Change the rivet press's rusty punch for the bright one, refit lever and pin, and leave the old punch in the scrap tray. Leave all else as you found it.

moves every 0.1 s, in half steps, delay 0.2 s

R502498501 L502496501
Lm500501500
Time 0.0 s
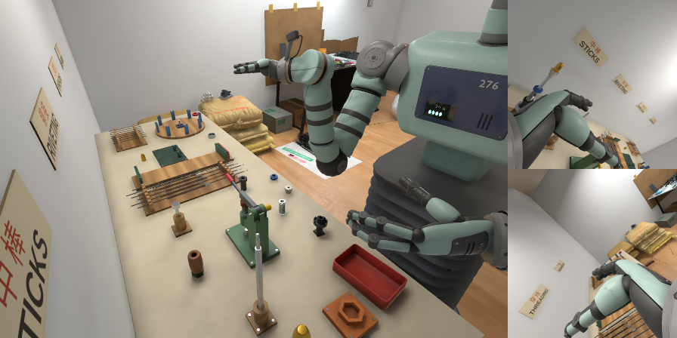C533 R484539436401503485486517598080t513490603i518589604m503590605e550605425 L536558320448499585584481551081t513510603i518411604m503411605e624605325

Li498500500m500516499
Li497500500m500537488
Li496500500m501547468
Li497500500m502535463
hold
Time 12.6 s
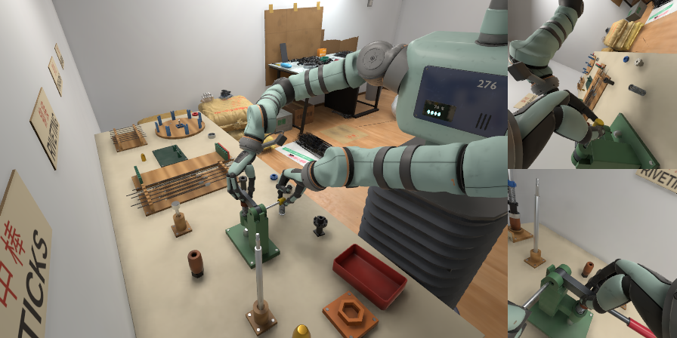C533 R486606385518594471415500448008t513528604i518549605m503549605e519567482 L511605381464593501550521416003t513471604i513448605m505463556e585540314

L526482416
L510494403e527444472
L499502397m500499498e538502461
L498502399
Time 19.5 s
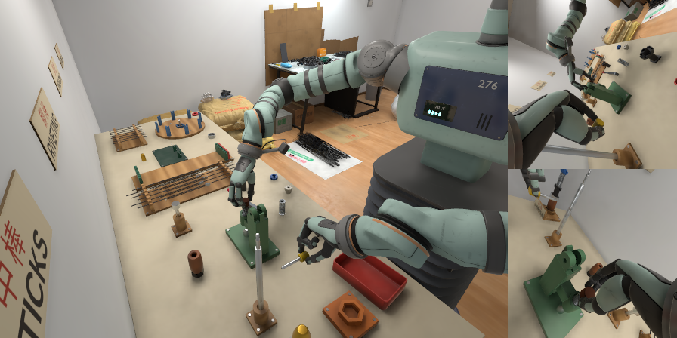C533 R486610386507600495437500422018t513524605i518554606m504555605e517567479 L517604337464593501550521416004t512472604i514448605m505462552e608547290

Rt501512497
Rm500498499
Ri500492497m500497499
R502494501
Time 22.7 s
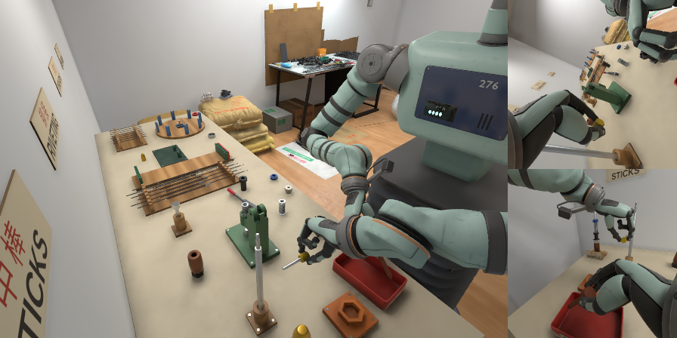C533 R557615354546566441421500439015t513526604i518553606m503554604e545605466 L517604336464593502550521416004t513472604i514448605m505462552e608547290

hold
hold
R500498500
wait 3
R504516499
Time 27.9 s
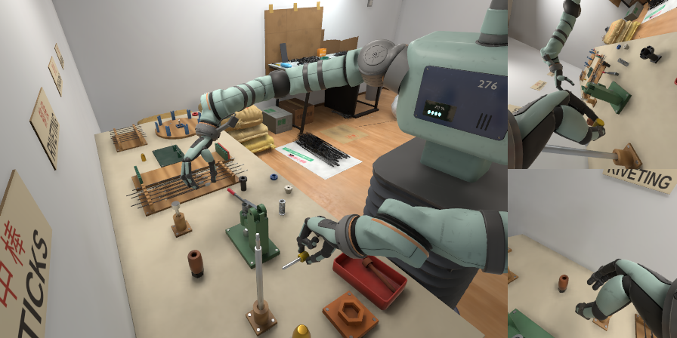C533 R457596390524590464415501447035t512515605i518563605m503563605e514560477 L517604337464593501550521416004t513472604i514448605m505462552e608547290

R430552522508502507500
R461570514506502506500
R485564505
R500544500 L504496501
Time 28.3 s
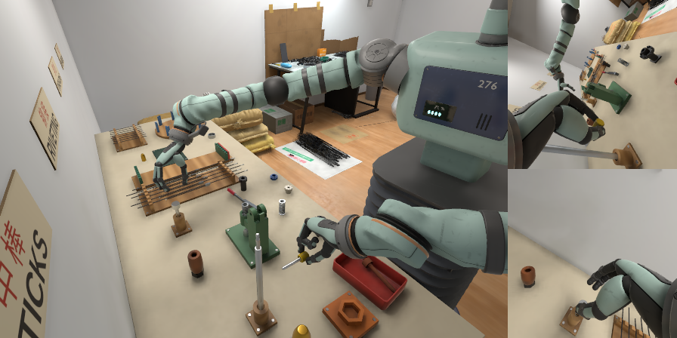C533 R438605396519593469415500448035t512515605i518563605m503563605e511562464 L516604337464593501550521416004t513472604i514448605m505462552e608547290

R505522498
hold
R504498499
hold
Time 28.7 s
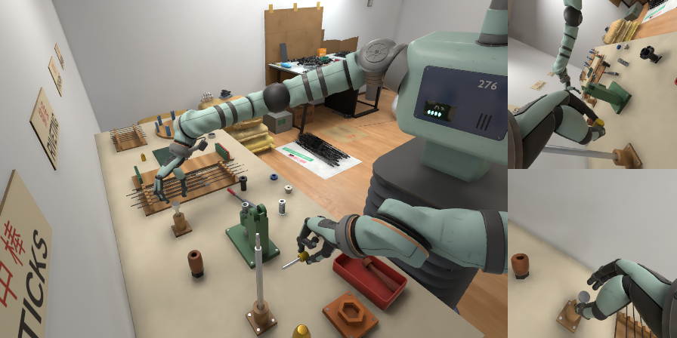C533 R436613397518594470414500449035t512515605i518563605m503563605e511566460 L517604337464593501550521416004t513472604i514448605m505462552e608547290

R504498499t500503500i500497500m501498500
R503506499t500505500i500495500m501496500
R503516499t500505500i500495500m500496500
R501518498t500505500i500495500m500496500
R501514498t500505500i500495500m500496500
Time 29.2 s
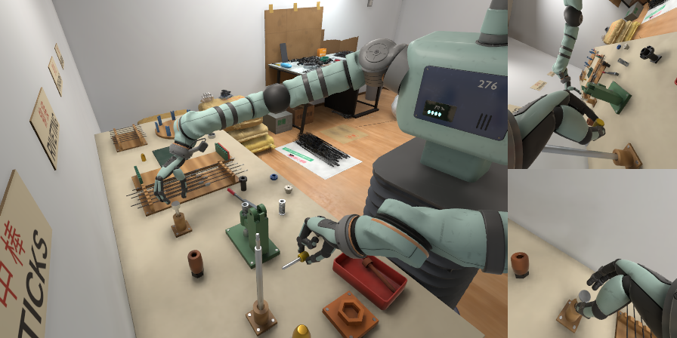C533 R436615397518594470414500448031t512518605i518560605m504561605e511567459 L517604337464593501550521416004t513472604i514448605m505462552e608547290

R503510499t500505500i500494500m500496500
R502506501t500504500i500494500m500496500
Rt500499500i500499500m500496501
Rm500496500
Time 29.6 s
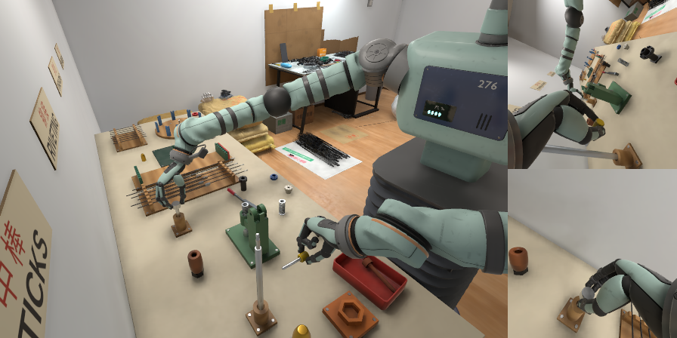C533 R436619397518594470414500448020t513523605i518555606m504556605e512568457 L516604337464593501550521416004t513472604i514448605m505462552e608547290

R504498499t500504499i500496499m500500499
Rt501510498i500492498m500500499
Rt501513497i500491498m500499499
Rm500498499
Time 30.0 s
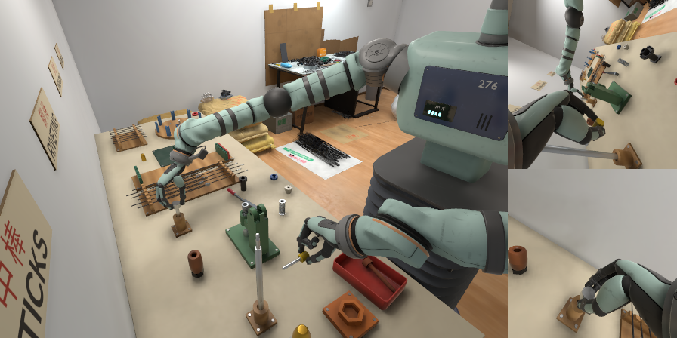C533 R435619397518594470414500449019t513522605i518554606m504554605e512568456 L517604337464593501550521416004t513472604i514448605m505462552e608547290

Rm500497499
R504492499i499491497
R504474499
R502454501
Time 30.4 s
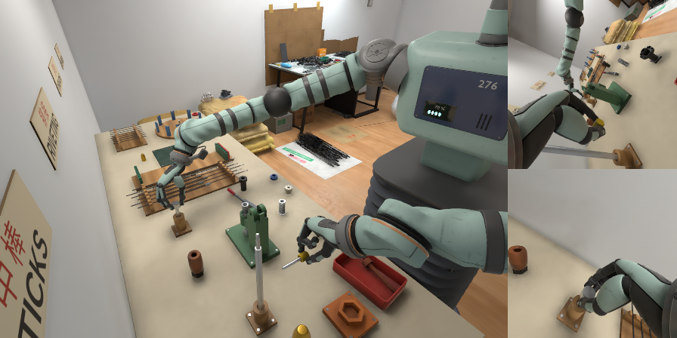C533 R435620397518594470414500449016t513524605i518553606m503554605e512568456 L517604337464593501550521416004t513472604i514448605m505462552e608547290

R504434501t502512497
R509422499t502513496i499491497
R530426494t502514496i499490497m500497499
R557436489i499489496
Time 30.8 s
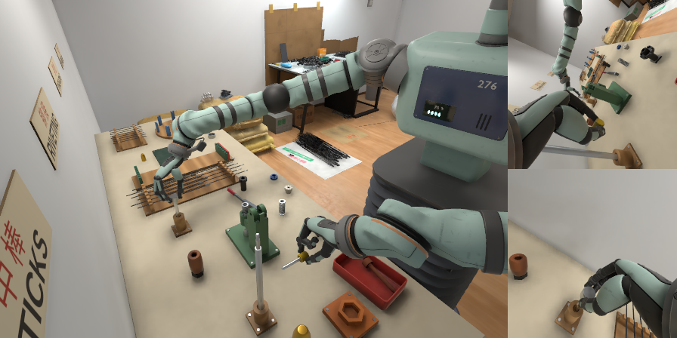C533 R435611397517594470414500449016t512524605i518552606m503554605e511565460 L516604337464593502550521416004t513472604i514448605m505462552e608547290

R582446485t502514496
R598454482
R605460481
R606460479
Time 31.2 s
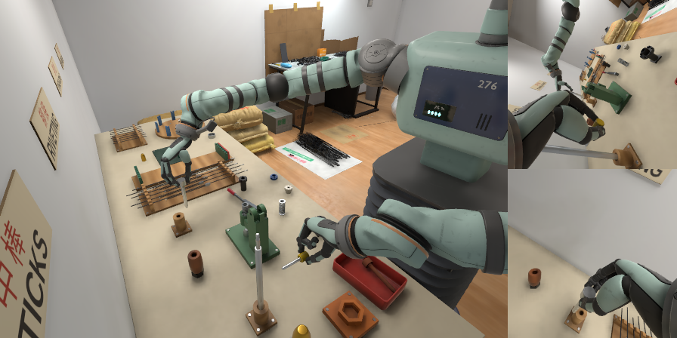C533 R446598394517594471414499449016t512525605i518552606m503554605e512560472 L516604337464593502550521416004t513472604i514448605m505462552e608547290

R604460478
R600462481
R592468482
R578478486
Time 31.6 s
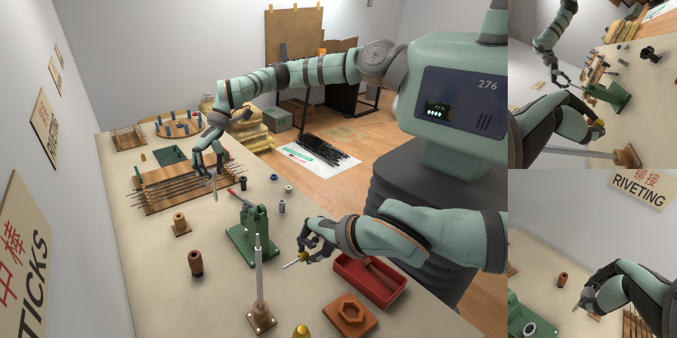C533 R469589390516594470414499449016t512525605i518552606m503554605e515554482 L517604337464593502550521416004t513472604i514448605m505462552e608547290

R548500490
R523518496
R509514499 Lt502491498i500507498
hold
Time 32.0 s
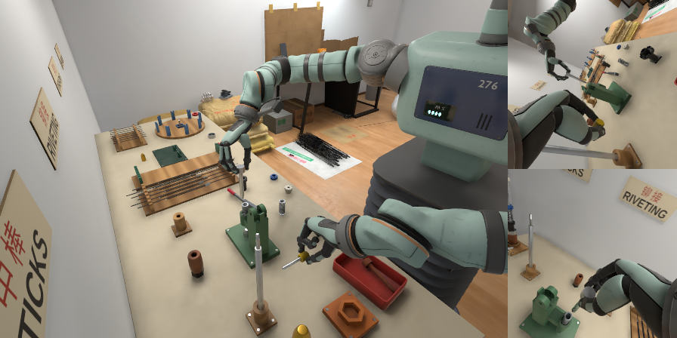C533 R484586387517594470414499449016t512525605i518552606m503554605e516551485 L517604337464593502550521416004t513472604i514448605m505462552e608547290

hold
R504496499
hold
hold
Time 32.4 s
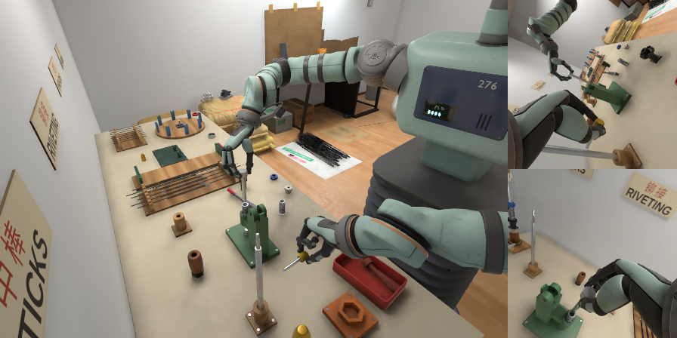C533 R485588387518594470414500449016t512525605i518552606m503554605e516552485 L516604337464593501550521416004t514471605i513448605m505462552e608547290

Rt503514496
R505496498
hold
hold
Lt500492497i501508497
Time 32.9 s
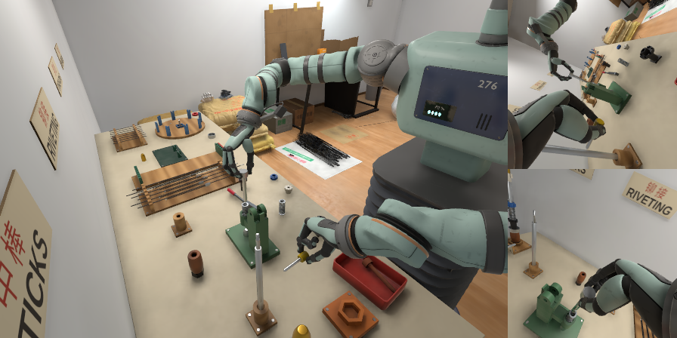C533 R486588387518594470414500449016t512525605i518552606m503554605e516552485 L516604337464593501550521416004t514471605i513448605m505462552e608547290

R502496501
hold
R501498503
R501506503
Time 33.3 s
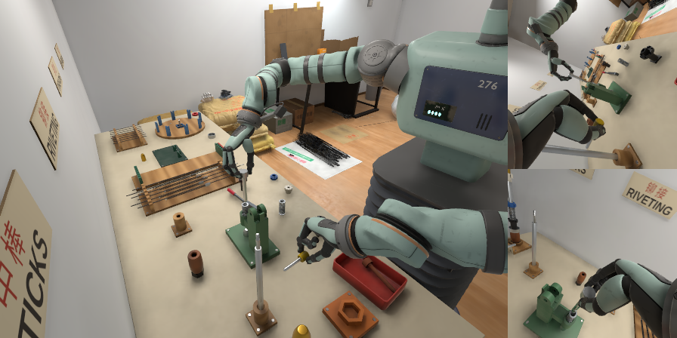C533 R486588387518594470414500448016t512525605i518552606m503554605e516552484 L517604337464593501550521416004t514471604i513448605m505462552e608547290

R501516503
R502530501
R503544497
R505550498 Lt499492498
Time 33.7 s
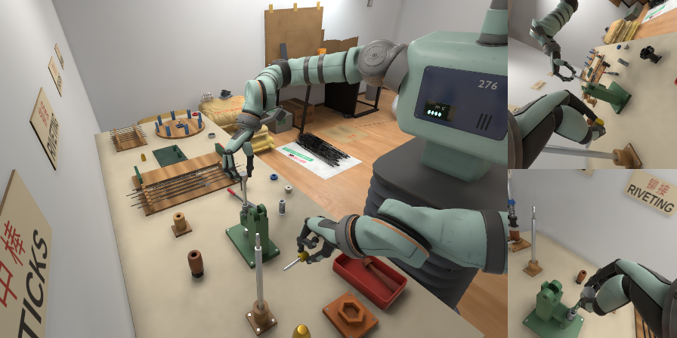C533 R485592387518594470414500448016t512525605i518552606m503554605e516553485 L517604337464593501550521416004t514471604i513448605m505462552e608547290

R505548498
R505542498
R505536498
R503530497
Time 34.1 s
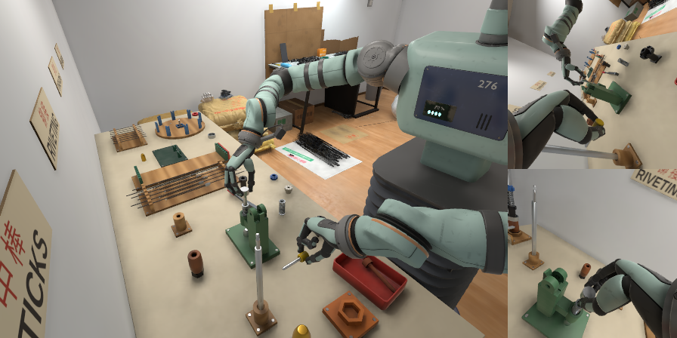C533 R486603387518594470414500448016t512525605i518552606m503554605e517560484 L516604337464593501550521416004t513472604i513448605m505462552e608547290

R503522499
R504512499
R504502499
hold
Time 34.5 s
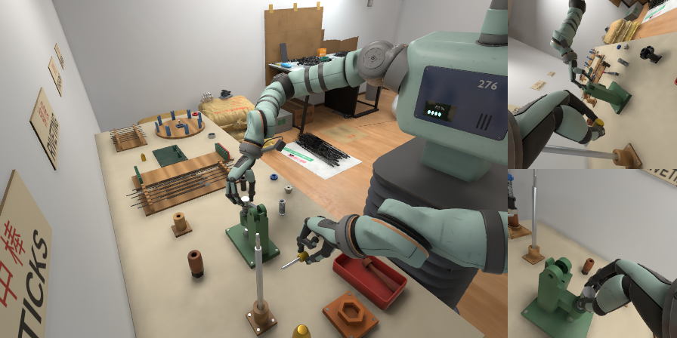C533 R486610386518594470414500449016t512525605i518552606m503554605e518564483 L516604337464593501550521416004t513472604i513448605m505462552e608547290

hold
Rt503511497i499492497
R504494499t501504499i500497499m500499500
R504488499t500499500i500501500m500501500
R503480499t500498500i500501500m500501500
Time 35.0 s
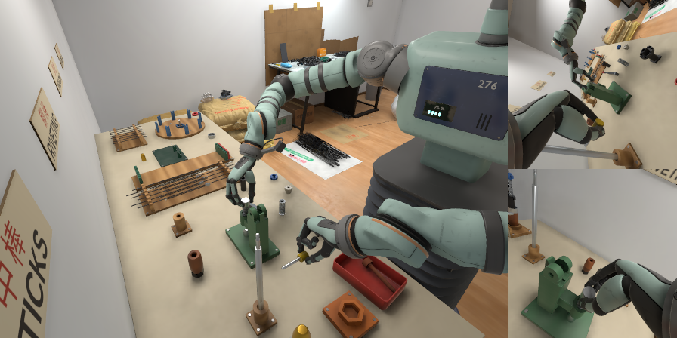C533 R486610386518594470414500449016t512525605i518553606m503554605e519565483 L516604337464593501550521416004t513472604i513448605m505462552e608547290

R503472499t500498500i500501500m500502500
R504468501t500498500i500502500m500502500
R504462508t500495500i500507500m500506500
R502460518500496500500
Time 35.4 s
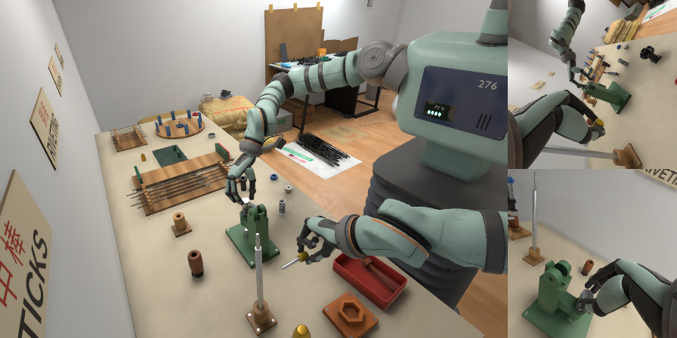C533 R486607386518594470414500448019t512523605i518554606m503555605e518563483 L517604337464593501550521416004t513472604i513448605m505462552e608547290

R502484548499490497500m500503500
R502516577497486497500
R502536594497484497500
R502548599495482496500
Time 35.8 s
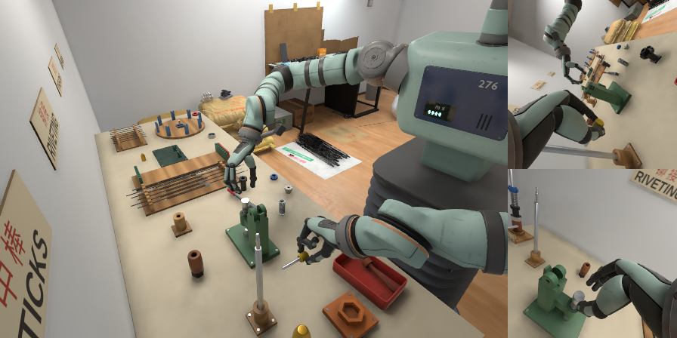C533 R486601391519594471416500446030t512518605i518561606m503561605e519557489 L517604336464593502550521416004t513472604i513448605m505462552e608547290

R503562591494484498500
R503574573498488499500
R502578548501490498500
R503574527500494500500
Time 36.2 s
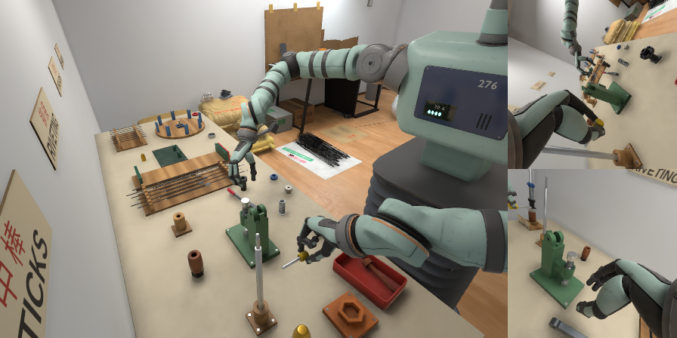C533 R486613412525592470424500436030t512518605i518561606m503561605e528550502 L517604337464593501550521416004t513472604i513448605m505462552e608547290

R502558513
R502538505
R504518499
hold
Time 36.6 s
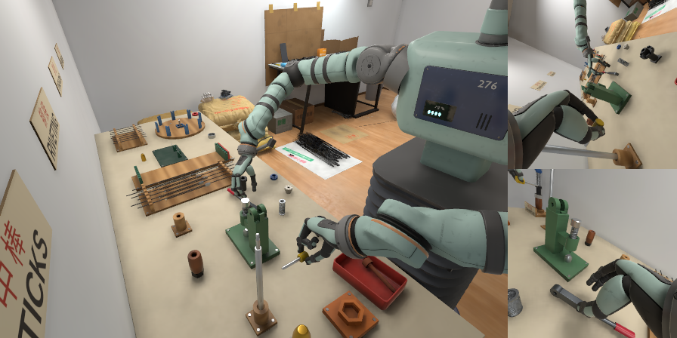C533 R486629420527592470426500432030t512518605i518561606m503561605e531559503 L516604337464593502550521416004t513472604i513448605m505462552e608548290

hold
R502496501500498500500
hold
R503496499
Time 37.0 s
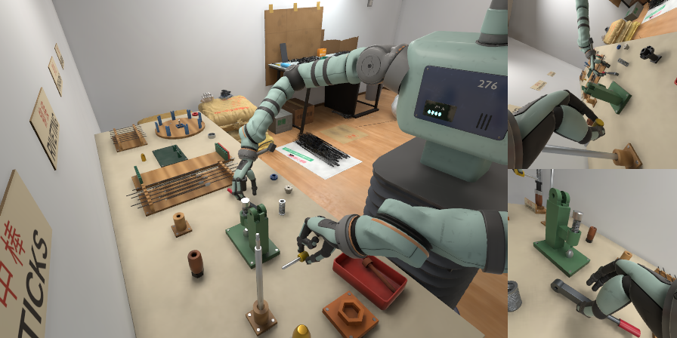C533 R486632420527592471426500432030t512518605i518561606m503561605e531561502 L517604337464593501550521416004t513472604i513448605m505462552e608547290

hold
hold
R503510499t501507500i500493500m500496501
R503524499
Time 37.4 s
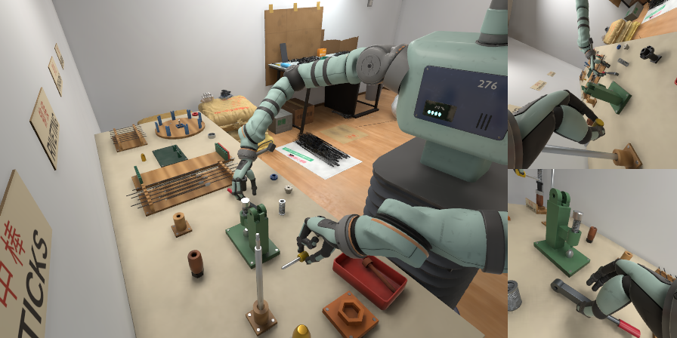C533 R486632420527592471427500432030t512518605i518561606m503561605e531562502 L517604337464593501550521416004t513472604i513448605m505462552e608547290

R500528500i500493500m500495500
R500524500500498500500t500505500i500493500m500494500
R503516499t500505500i500493500m500494500
R503508499m500494500
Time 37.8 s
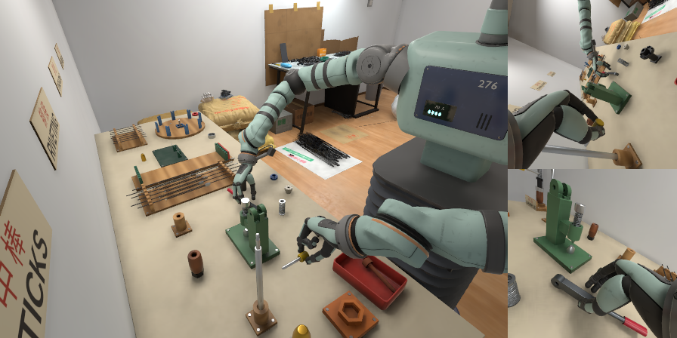C533 R486637420527592471427500432019t513524605i518555606m503557606e532566501 L517604337464593501550521416004t513472604i513448605m505462552e608547290

R502502501t500505500i500499499m500494500
Rt499500500m500494500
Rt500502499i499496499m501499499
Rt500508497i499492498m501498498
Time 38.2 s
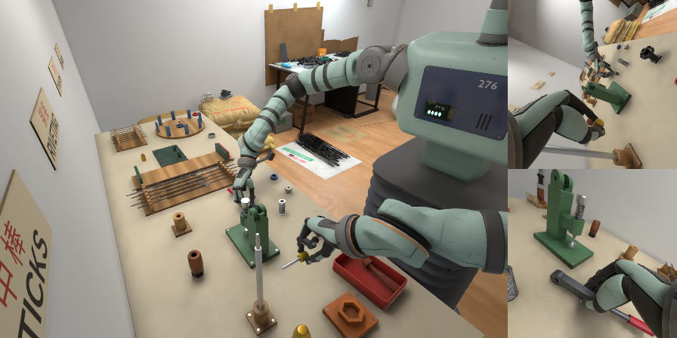C533 R486639420528592471428500431010t513528605i518550606m503550606e532568500 L517604337464593501550521416004t513472604i513448605m505462552e608547290

Rt501514495i499490497m501497497
Rt501516495i500490497m500496498
Rt501515495
R503494499i499490496
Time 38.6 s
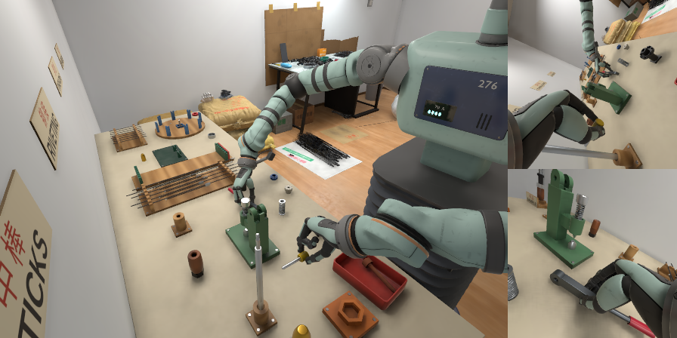C533 R486640420528592471428500431008t513528604i518548606m504549605e532568500 L517604337464593501550521416004t513472604i513448605m505462552e608548290

R503482499
R503466499
R503450499
R503436497499500502500
